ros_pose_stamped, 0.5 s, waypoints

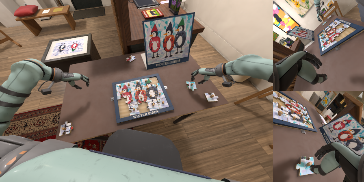R 526 -285 69, -1 0 -100, 56 83 0, 26, tips 13 20 104, 20 59 106, 6 59 105. L 362 355 111, 0 -1 -100, -68 73 -1, 27, tips 13 -20 104, 20 -59 105, 5 -59 106. Camera 144 -6 528, 48 12 -87, 18 -98 -4
right_pose: {position: {x: 0.5256, y: -0.2847, z: 0.0689}, orientation: {x: -0.295, y: -0.956, z: 0.000, w: 0.003}}
right_gripper: {position: 0.0262}
right_thumb: {thumb_x: 0.0131, thumb_y: 0.0199, thumb_z: 0.1043}
right_index: {index_x: 0.0198, index_y: 0.0589, index_z: 0.1055}
right_middle: {middle_x: 0.0057, middle_y: 0.0586, middle_z: 0.1052}
left_pose: {position: {x: 0.3616, y: 0.3549, z: 0.1107}, orientation: {x: 0.368, y: -0.930, z: 0.006, w: 0.001}}
left_gripper: {position: 0.0268}
left_thumb: {thumb_x: 0.0131, thumb_y: -0.0197, thumb_z: 0.1044}
left_index: {index_x: 0.0196, index_y: -0.0589, index_z: 0.1049}
left_middle: {middle_x: 0.0055, middle_y: -0.0591, middle_z: 0.1055}

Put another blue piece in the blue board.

right_pose: {position: {x: 0.5302, y: -0.2821, z: 0.0679}, orientation: {x: -0.297, y: -0.955, z: -0.003, w: 0.001}}
right_gripper: {position: 0.0267}
right_thumb: {thumb_x: 0.0132, thumb_y: 0.0197, thumb_z: 0.1043}
right_index: {index_x: 0.0198, index_y: 0.0590, index_z: 0.1055}
right_middle: {middle_x: 0.0056, middle_y: 0.0587, middle_z: 0.1052}
left_pose: {position: {x: 0.3681, y: 0.3877, z: 0.1122}, orientation: {x: 0.423, y: -0.906, z: -0.001, w: 0.000}}
left_gripper: {position: 0.0272}
left_thumb: {thumb_x: 0.0131, thumb_y: -0.0198, thumb_z: 0.1044}
left_index: {index_x: 0.0196, index_y: -0.0590, index_z: 0.1049}
left_middle: {middle_x: 0.0055, middle_y: -0.0592, middle_z: 0.1055}
